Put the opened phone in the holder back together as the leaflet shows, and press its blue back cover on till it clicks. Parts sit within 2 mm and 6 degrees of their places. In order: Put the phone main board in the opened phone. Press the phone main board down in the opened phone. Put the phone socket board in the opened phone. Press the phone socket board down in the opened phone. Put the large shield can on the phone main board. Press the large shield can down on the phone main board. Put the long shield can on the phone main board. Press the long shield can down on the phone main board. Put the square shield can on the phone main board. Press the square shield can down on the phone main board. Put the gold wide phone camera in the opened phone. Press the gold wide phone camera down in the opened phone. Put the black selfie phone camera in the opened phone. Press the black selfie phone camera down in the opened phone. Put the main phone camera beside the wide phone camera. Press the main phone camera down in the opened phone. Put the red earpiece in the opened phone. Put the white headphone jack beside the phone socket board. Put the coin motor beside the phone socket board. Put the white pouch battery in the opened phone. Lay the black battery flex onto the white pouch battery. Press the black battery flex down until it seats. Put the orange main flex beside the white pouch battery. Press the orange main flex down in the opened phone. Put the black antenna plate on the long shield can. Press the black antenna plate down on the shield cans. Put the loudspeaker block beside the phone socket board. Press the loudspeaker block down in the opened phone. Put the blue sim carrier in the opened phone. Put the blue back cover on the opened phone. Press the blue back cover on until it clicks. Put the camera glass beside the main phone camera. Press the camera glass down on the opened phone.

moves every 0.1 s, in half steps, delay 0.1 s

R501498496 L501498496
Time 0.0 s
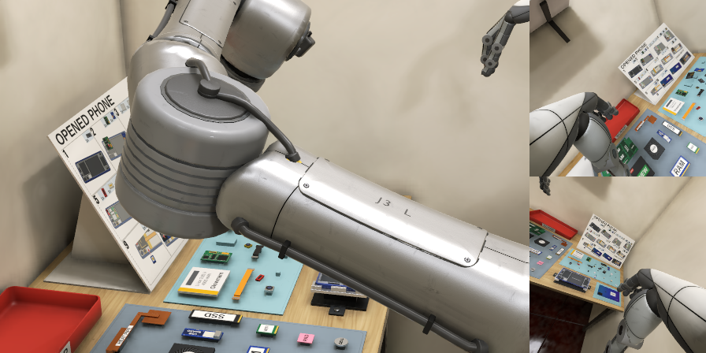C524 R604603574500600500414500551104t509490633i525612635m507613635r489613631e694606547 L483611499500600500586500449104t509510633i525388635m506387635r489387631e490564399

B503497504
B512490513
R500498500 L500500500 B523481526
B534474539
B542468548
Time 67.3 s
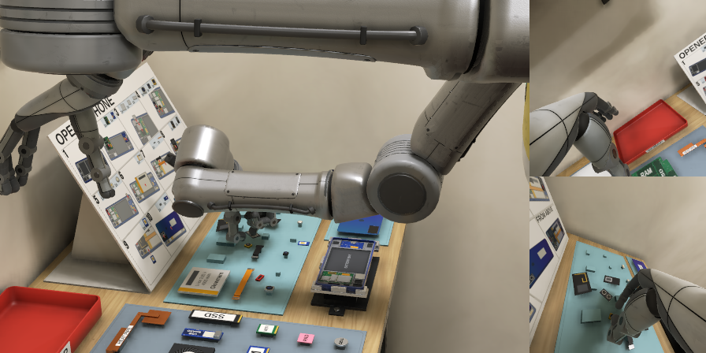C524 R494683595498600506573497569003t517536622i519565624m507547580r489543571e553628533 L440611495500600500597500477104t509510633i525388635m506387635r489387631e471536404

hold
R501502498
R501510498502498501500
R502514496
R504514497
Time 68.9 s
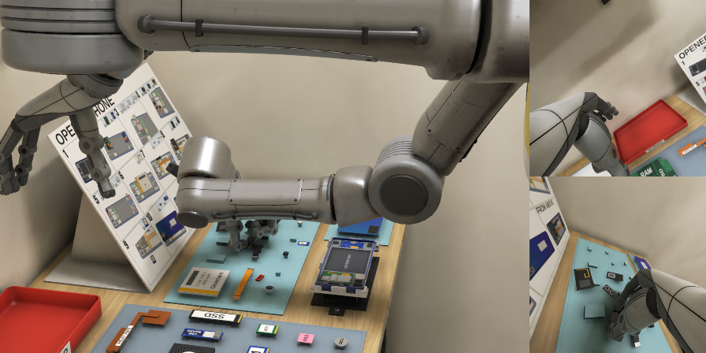C524 R493687595498600507572497569000t518540623i519560625m507547580r489543571e554629533 L440611495500600500597500477104t509510633i525388635m506387635r489387631e471536404

R504496497t500503499i500497498m500500497r500500498
R504492497r500500497
R501484498t500504499m500500496r500500497
R501476498m500500497r500500497
R501474498
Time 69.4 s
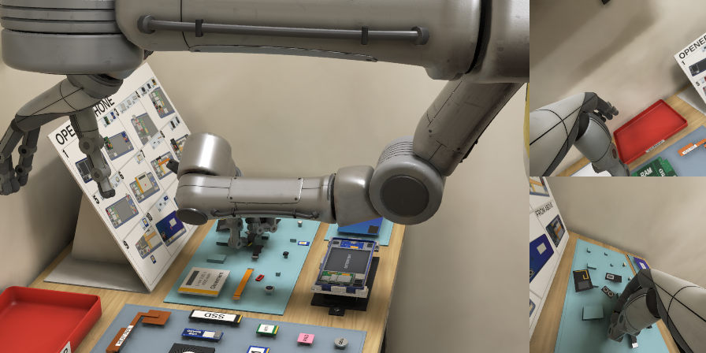C524 R494684595498600507572497569000t518539623i519560624m507547576r489543568e554629532 L440611495500600500597500477104t509510633i525388635m506387635r489387631e471536404

Rm500501498r500501498
R503492499
hold
hold
R516480481500494500500
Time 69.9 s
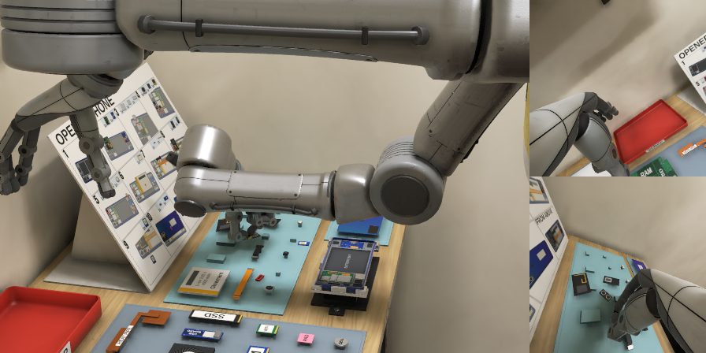C524 R494682595498600507572497569000t518539623i519560624m507548574r489544566e554629533 L440611495500600500597500477104t509510633i525388635m506387635r489387631e471536404

R534462464500488500500
R561460439500484500500t500503499i500498499r500500501
R582468419500478500500t500503499m500499501e600544450
R592478408500476500500e614540444
R594486404499476502500m500500502r500500501e616532440
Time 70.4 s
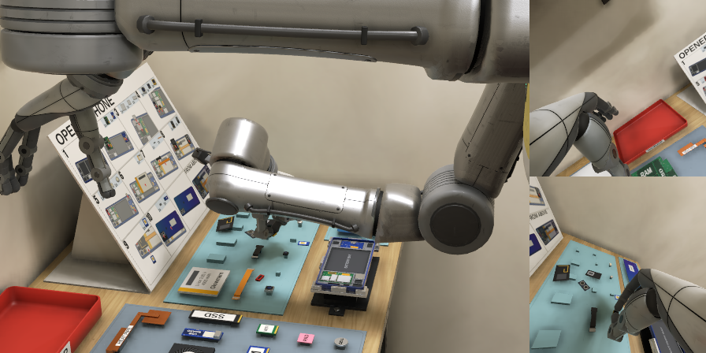C524 R510674579496600507560497580000t518539623i519560624m507547575r489544567e576639521 L440611495500600500597500477104t509510633i525388635m506387635r489387631e471536404

R594494404499476502500e615522438
R593498406500476500500t500502499r500500501e617512439
R589502411498476499500t500502499e614502444
R581508416498476499500t500502499m499500501e611494451
R565514434498480499500t500502499r500499501
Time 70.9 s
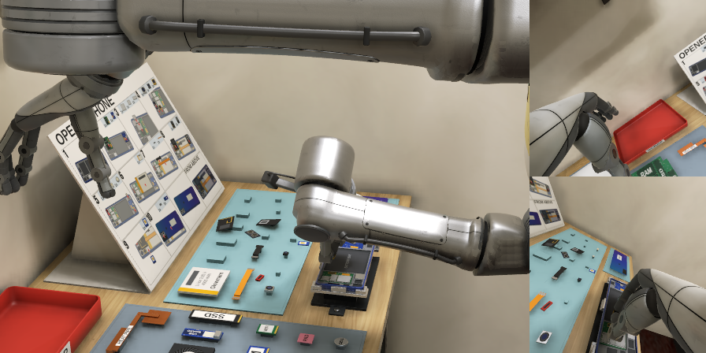C524 R532674555493600505541498591000t518539622i519560624m507547576r489544568e608641506 L440611495500600500597500477104t509510633i525388635m506387635r489387631e471536404

R545518456498486499500t500502499
R523516478
R506512492
hold
hold
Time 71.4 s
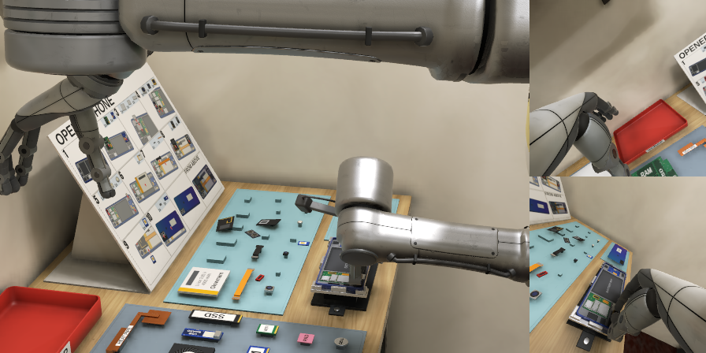C524 R538677549493600504535498594000t518539622i519560624m507547577r489543569e617640502 L440611495500600500597500477104t509510633i525388635m506387635r489387631e471537404

R503498499499500502500
hold
hold
R503502499502502501500e496502512
R501504498502506501500e498502517
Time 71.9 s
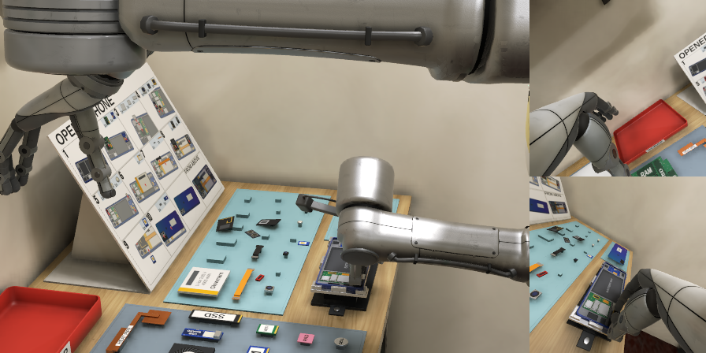C524 R538678549493600504536499593000t518539622i519560624m507547577r489543569e617640503 L440611495500600500597500477104t509510633i525388635m506387635r489387631e471537404

R503504499e496502521
R503504499e499502520
R503502499e498502513
Rt500501500i501499500e496500507
Ri500499500
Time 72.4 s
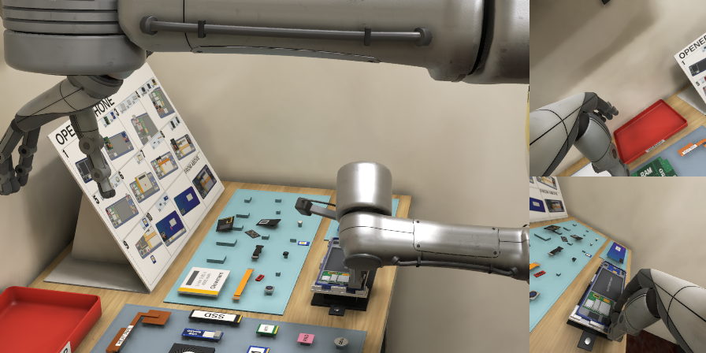C524 R538679549492600505538498593000t518539622i519560624m507547577r489543569e618640506 L440611495500600500597500477104t509510633i525388635m506387635r489387631e471536404

Rt500499500i500501500
hold
Rt500498500i500502500
Rt499497500i499504500m500500501r500500501
Rt500498500m500500502r500500502
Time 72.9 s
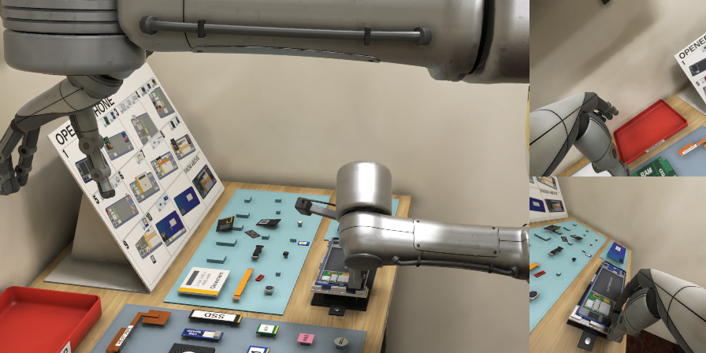C524 R538679549492600505538499593001t518538622i519563624m506547577r489543569e618640506 L440611495500600500597500477104t509510633i525388635m506387635r489387631e471536404

hold
hold
R501494498m500500501
R501488498
R501484498
R503484499r500500501
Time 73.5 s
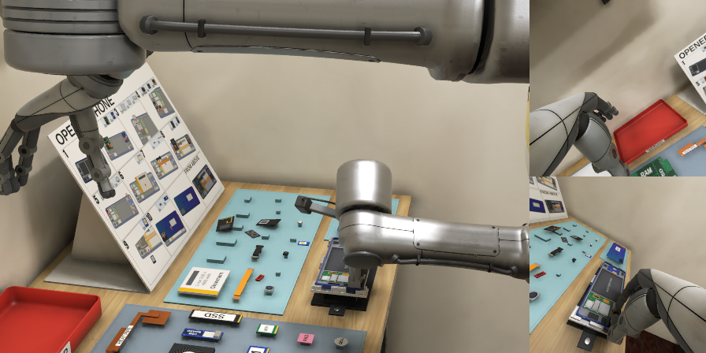C524 R538677549492600505538499593004t517537622i518565624m507547579r489543570e617640506 L440611495500600500597500477104t509510633i525388635m506387635r489387631e471536404

hold
Rm500500501
hold
hold
R500498509508486493500t500497500i500503500
R501500516516472486500t499496500i499504500
